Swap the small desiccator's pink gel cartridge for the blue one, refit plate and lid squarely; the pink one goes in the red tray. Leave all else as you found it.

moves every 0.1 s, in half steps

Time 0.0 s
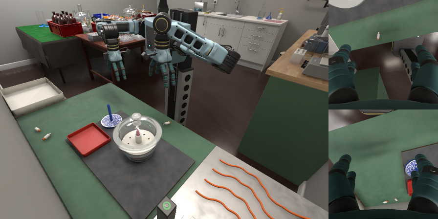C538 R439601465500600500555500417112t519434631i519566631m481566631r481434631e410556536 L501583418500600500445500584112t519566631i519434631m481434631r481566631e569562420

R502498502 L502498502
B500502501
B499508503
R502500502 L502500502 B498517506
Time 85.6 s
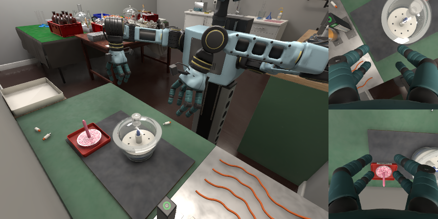C538 R451589425495600493578500438038t519473631i519527631m481527631r481474631e453555502 L516579358465593487466500594050t519533631i519467631m481467631r481533631e610539353

hold
L502500500
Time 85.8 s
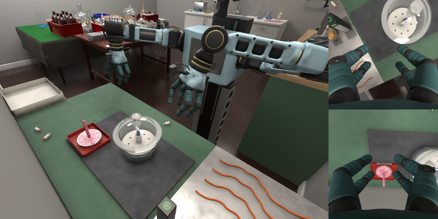C538 R451589425495600493578500438038t519473631i519527631m481527631r481474631e453555502 L516579358465593487466500594050t519533631i519467631m481467631r481533631e610539353

done
